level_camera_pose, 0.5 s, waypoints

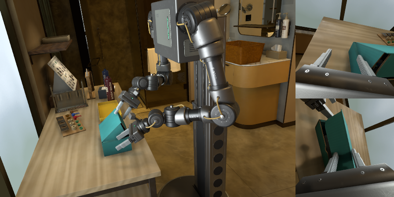R -196 495 1114, -57 65 -50, -67 -72 -18, 42. L -187 552 927, -87 48 -7, -9 -2 100, 79. Base. Camera 641, -3 35 94, 100 9 0
R451624528443565450433428482042 L453638482413548493491498600079 B500500500

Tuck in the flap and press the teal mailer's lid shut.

R452632529453574452424438480042 L453640482414550492492500600080
